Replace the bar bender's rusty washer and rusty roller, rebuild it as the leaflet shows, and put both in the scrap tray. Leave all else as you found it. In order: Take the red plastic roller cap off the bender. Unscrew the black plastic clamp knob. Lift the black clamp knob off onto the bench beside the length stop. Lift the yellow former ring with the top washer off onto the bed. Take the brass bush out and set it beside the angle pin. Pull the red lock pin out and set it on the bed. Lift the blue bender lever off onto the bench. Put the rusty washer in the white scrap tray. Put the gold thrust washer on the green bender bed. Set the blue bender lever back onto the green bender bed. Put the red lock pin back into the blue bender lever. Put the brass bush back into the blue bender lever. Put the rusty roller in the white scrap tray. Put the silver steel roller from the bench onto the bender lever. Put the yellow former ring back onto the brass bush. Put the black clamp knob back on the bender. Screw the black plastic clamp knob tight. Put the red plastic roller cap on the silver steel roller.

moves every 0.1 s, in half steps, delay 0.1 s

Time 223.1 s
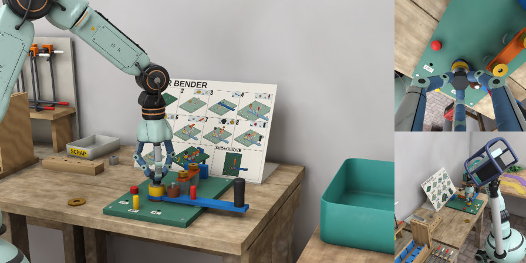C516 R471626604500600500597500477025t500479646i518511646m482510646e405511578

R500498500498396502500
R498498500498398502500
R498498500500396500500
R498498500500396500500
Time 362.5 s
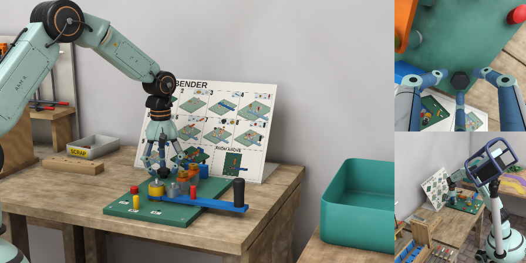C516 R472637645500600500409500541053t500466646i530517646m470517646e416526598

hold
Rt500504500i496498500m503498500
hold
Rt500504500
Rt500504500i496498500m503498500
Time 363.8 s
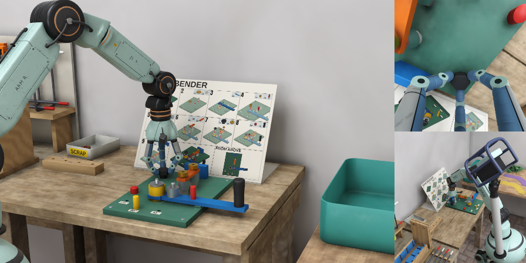C516 R472637645500600500409500541031t500478646i520512646m478513646e416526598

Rt500503499i496498498m503498499
Rt500510495i486492493m514492494
Rt500518491i477486486m523487487
Rt500520489i475485484m526485484
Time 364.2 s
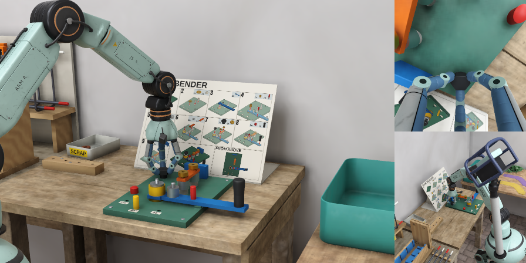C516 R472637645500600500409500541027t500480646i518511646m479512646e416526598

R500498500m525486485
R500488500
R500476496500498500500
R500460478500492500500
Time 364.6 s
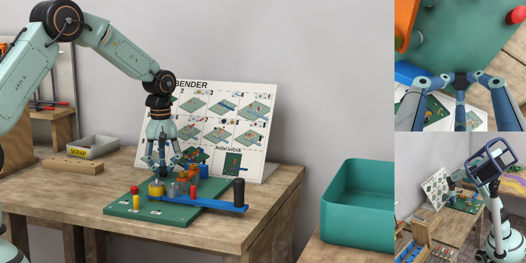C516 R472635645500600500409500541025t500481645i517511646m480512646e415526597

R498448456500482502500
R496444430500474502500
R496450410498468500500
R496456398498466500500
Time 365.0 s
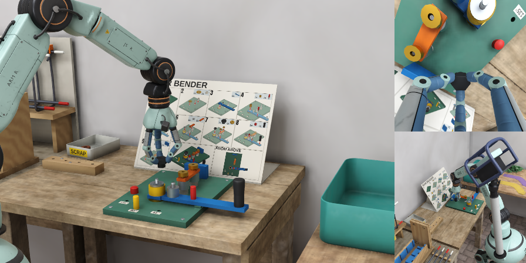C516 R472624633500600501404500527025t500481645i517511646m480512646e411519590

R494462396498466500500
R494474398498466500500
R496488408498468502500
R498508436498478502500
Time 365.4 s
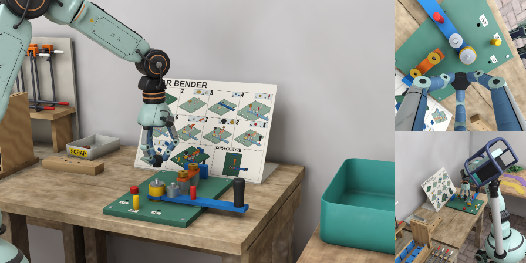C516 R471617611500600501400500501025t500481645i517511646m480512646e403511579

R500524468498490500500
R500520488
hold
hold
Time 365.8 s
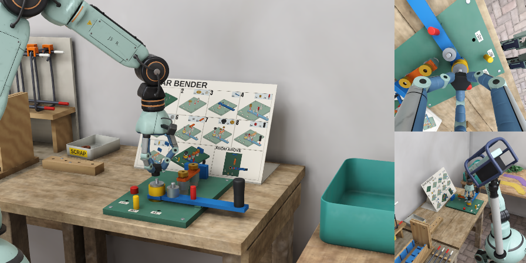C516 R470620604500600500400500494025t500481645i517511646m480512646e402510577

hold
R502502500
R504506498
R504510498
R502512500
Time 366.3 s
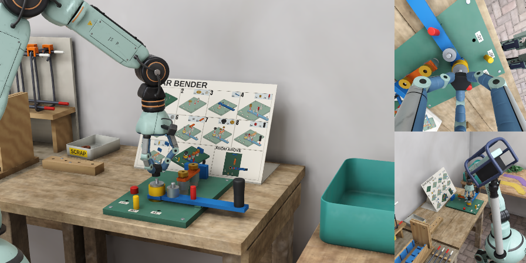C516 R471621604500600500400500494025t500481645i517511646m480512646e403510577

R500514500
R500514500500504500500
R500510500500532500500
R500504500502562500500
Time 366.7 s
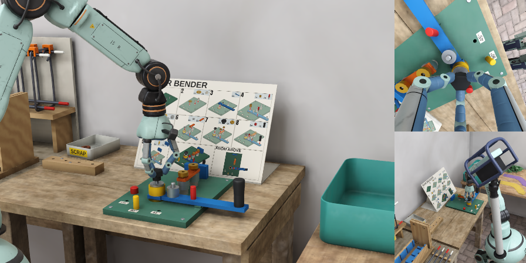C516 R471624604500600500400500495025t500481645i517511646m480512646e404511578

R500500500502584500500
R500500500500596500500
R500500500500602498500
R502500500500604498500
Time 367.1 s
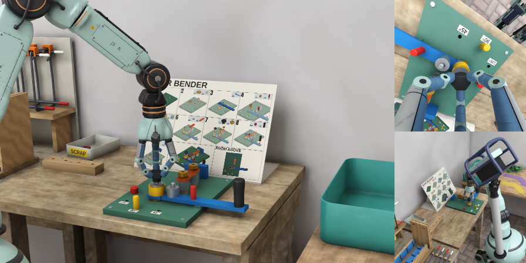C516 R471625604500600501410499543025t500481645i518510646m481512645e405511578

R502500500500604500500
R502500502500602500500t500518491m523484485
R502500502500602500500
R504500500500604498500
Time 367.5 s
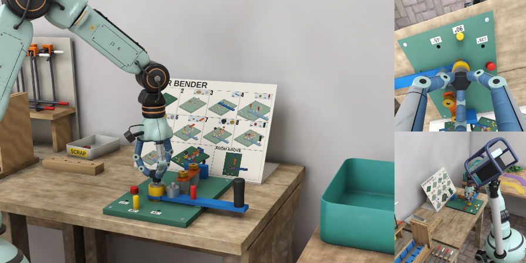C516 R471625604500600500475500597025t500481645i519510646m482512645e404511578

R504500500500602498500i473487484m522484486
R504500500500604498500
R504500500500602498500
R504500498502602498500
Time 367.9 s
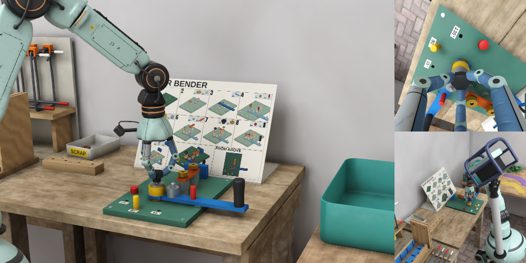C516 R470625604500600500541500591025t500481646i519509646m482512645e404511578

R504500498502602498500i473489483m521484486
R504500498500602500500
R506500498500604500500
R504500496500604498500
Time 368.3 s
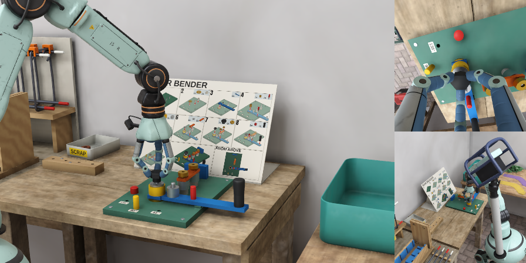C516 R470625604500600500596500527025t500480646i519509646m482511645e404511578

R504500496500604498500
R504500496500604498500
R504500496500602498500
R502500496500602498500i474490485
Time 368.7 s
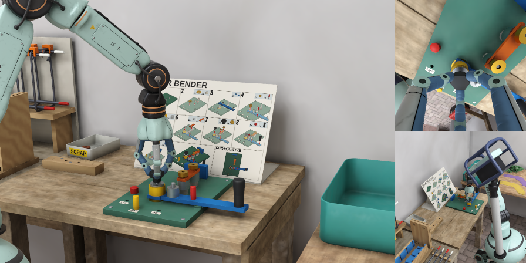C516 R471625604500600500587500451025t500479646i518509645m481510645e405511578

R502500496500604500500
R502500496500602500500
R502500496498604498500
R500500496498602498500
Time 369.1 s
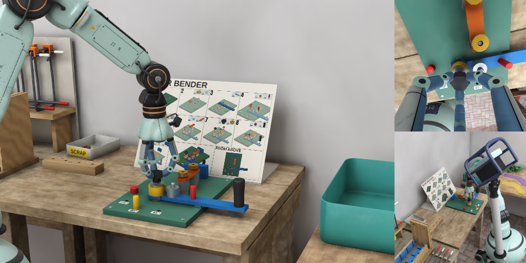C516 R471625604499600501529501404025t500479646i517509645m480510645e405511578

R500500496500594500500
R500500496500576500500
R500500498498546500500
R500500498498516500500t500520490i477488486m524487486
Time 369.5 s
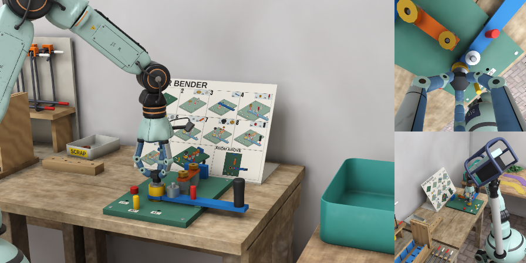C516 R471625604500600501462500407025t500480646i516510645m479510645e405511578

hold
Rt500518491i479489488m522489488
Rt500515494i483491491m518491491
Rt500505498i494497497m506497497
Rt500499500i501500500m499500500
Rt500497500i503501500m498501500
Rt500495500i504502500m496502500
Rt500492500i508505500m494505500
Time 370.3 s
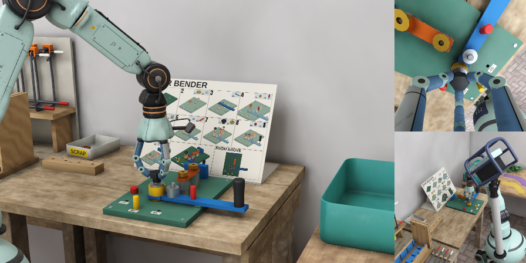C516 R471625604500600500455500410030t500477646i518511646m477510646e405511578

Rt500492500i507504501m495505501
Rt500495501m499503501
R500500500500494500500
R500500500500468500500m501500500
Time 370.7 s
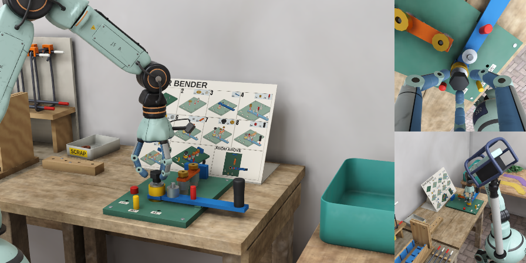C516 R471625604500600500456500410045t500469646i525515646m472515646e405511578

R500500500500438500500t500501500
R500500500500416500500
R500500500500404500500
R500500500500398502500
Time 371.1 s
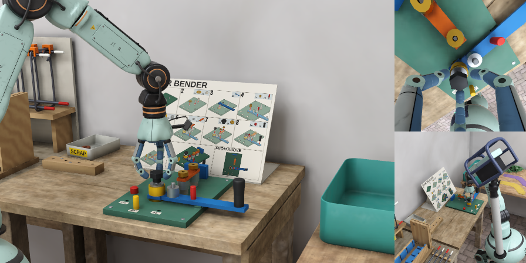C516 R471625604500600500495500400044t500469647i526515647m474515646e405511578

R500500500500396502500
R500500500500396500500
R500500500500396500500
R498500500500398500500
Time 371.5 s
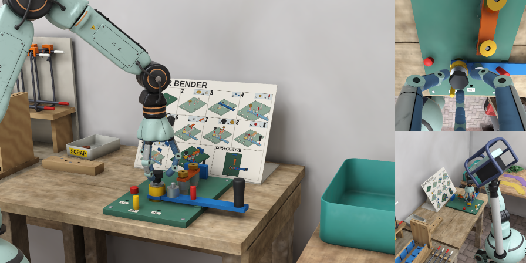C516 R471625604500600500567500426044t500470647i526515647m474515646e405511578

R500500500500400500500
R500500500498398502500
R500500500498398502500
R500500500500396500500
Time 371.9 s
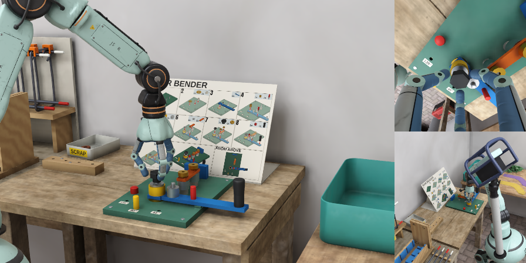C516 R471625604500600500600500493044t500470647i526515647m474515646e405511578

R500500500500398500500
R500500500500396502500
R500500500500396502500
R500500500500398500500
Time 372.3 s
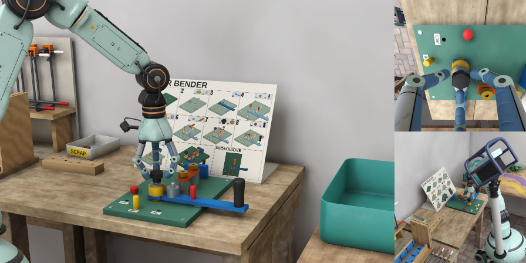C516 R471625604500600500576500565044t500470647i526515647m474515646e405511578

R500500500500398500500
R500500500498398500500
R500500500498396500500
R500500500500398500500
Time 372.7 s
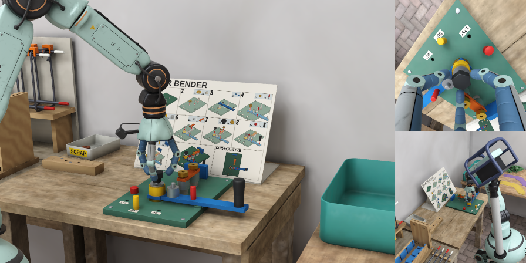C516 R471625604500600500508500600044t500470647i526515647m474515646e405511578

R500500500500398502500
R500500500500400502500
R500500500500396500500
R500500500500396500500
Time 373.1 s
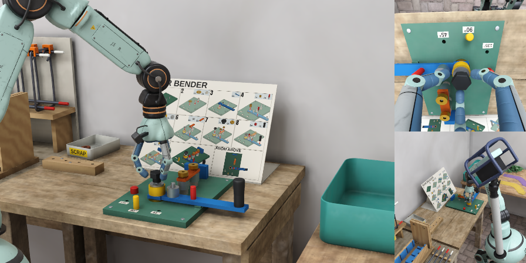C516 R471625604499600500437499578044t500470647i526515647m474515646e405511578

R500500500500400500500
R500500500500408500500
R500500500500424500500
R500500500500454500500
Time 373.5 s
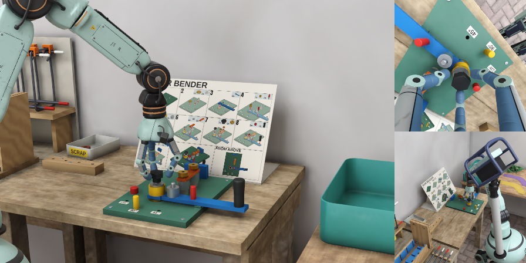C516 R471625604500600500401500514044t500470647i526515647m474515646e405511578

hold
hold
hold
Rt500506500i496497500m504498500
hold
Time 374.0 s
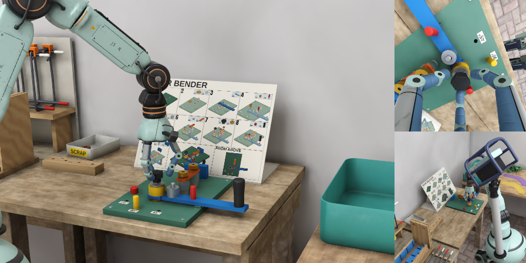C516 R471625604500600500400500494044t500470647i526515647m474515646e405511578

Rt500506500i496497500m504498500
Rt500506500i495498500m504498500
Rt500506500i496498500m504498500
Rt500506500i495498500m504498500
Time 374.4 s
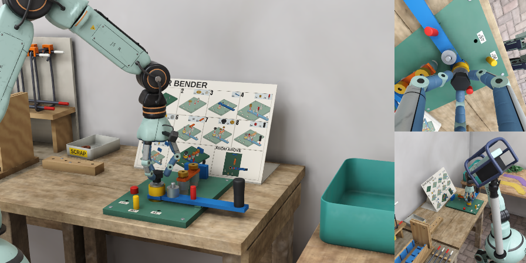C516 R471625604500600500400500494033t500477647i522512647m477513646e405511578

Rt500501500i496497500m499500500
Rt500505497i494497497m506496497
Rt500513494i485491492m516490492
Rt500517492i481489489m521488489
R500500500500516500500m520489490
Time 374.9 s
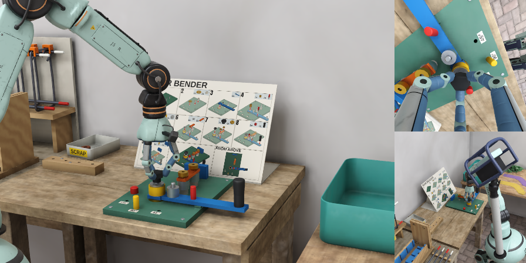C516 R471625604500600500400500494027t500480646i518511646m479512646e405511578

R500498500500548500500
R500498500500576500500t500515493
R500500500500592500500m518488491
R500500500500600498500
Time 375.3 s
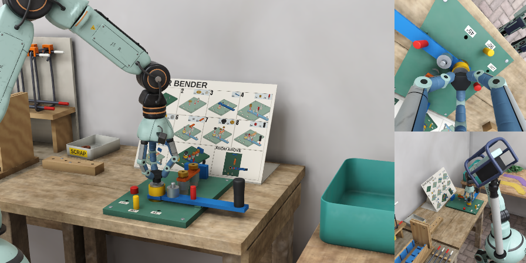C516 R471625604500600500406500534026t500481646i519510646m480513646e405511578

R500500500500604498500t500516492i480490488m519487489
R500500502500604500500t500518491i477488487m521485488
R502498502500602500500t500520489i474487484m523484485
R502498502500600500500t500521489m524483485
